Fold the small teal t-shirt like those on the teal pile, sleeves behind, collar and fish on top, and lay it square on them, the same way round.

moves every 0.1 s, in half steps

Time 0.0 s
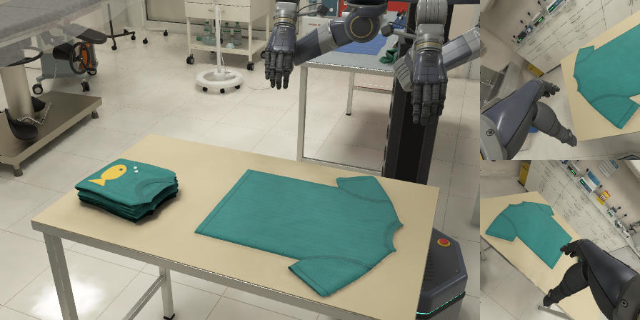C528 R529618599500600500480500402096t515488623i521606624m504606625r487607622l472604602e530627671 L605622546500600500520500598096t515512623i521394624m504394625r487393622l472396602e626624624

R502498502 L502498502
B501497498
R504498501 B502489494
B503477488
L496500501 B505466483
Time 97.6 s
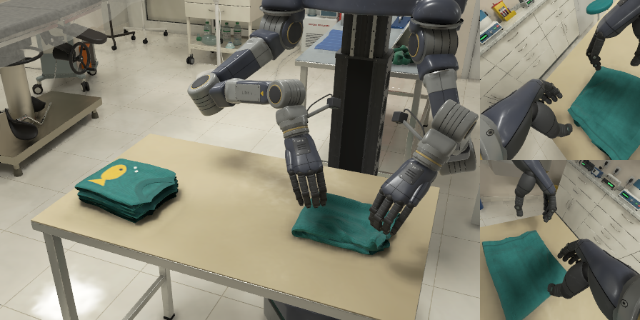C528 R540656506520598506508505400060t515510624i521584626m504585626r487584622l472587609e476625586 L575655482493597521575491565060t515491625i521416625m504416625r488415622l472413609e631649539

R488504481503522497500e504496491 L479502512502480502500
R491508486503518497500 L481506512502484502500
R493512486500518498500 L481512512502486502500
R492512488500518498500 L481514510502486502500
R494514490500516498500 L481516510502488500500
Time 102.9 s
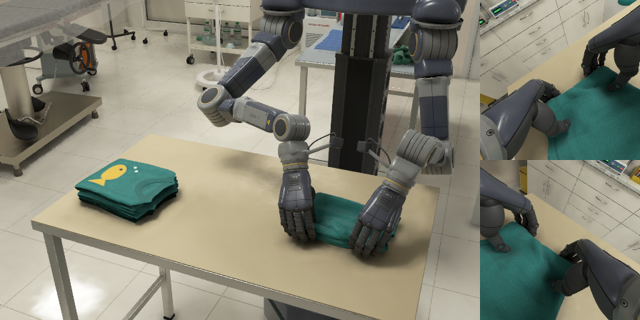C528 R538676500527596502477509403033t516525623i521571625m504575625r488573621l472575609e482634587 L565676489483596521556492583041t515481624i521425625m504425625r488424621l472422609e627661556

R503506507504502499500i500488497m500492498r500495500l500496500 L505508507504500499500t501487498i500505499m500502499
R503506507t501512497i500492499m500493499r499493501l500494500 L505508507507500497500t502479495i500510498m500505499r500505500
R501504506t500501501i500496500r499492501l500493500 L503506507t502474492i500514497m500508498r500503501l500503500
R501504506503500497500t499496502i500498500m500498501l500494500 L503506507t501482494m500507499r499503501l500503500
R503506507t499495502i500499500r500495500l500495500 L503506507504500499500t500493498i500506499r499505501l500505500
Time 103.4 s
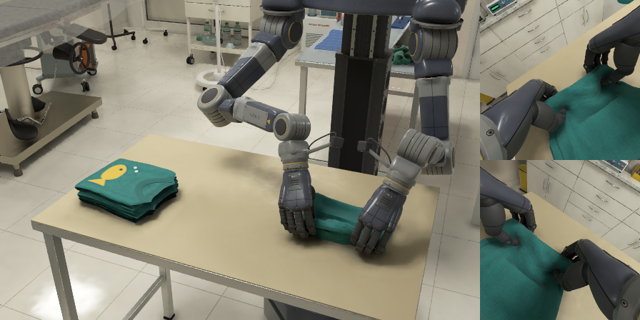C528 R538676501528596504476511403010t517540621i521563624m504566623r487565622l472567609e482634587 L565676490484596522556490582008t517458619i521436623m504432623r488431621l472429609e627661556

R501506506502500498500t499494502m500499501 Lt500502502i500502501m500502501r499505500l501505500
Rt499494502i500501501m500500501 Lt499505503i500501501r500504500
Rt499495502r500499500l500499500 L503506505t499506503i500500501r500503500l500503500
Rt499496502i500501501r500499500l500499500 Lr500503501l500503500
Rt499497501r500498500l500498500 Lt499504501r500503501l500503500
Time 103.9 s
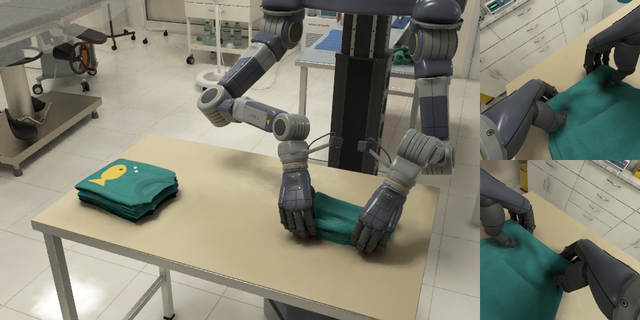C528 R538676501528596504477511403018t516532623i521564625m504566625r488562621l472564609e482634587 L565676490484596523556489582014t516464623i521436625m504434624r488437621l472435609e627661556

Rm500499500
Lt500503501
Lm500500501
Rt499498500 Lt500502501i500499500
hold
Ll500501500
Lt500501500
Rt500499501
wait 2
Rr500499501
hold
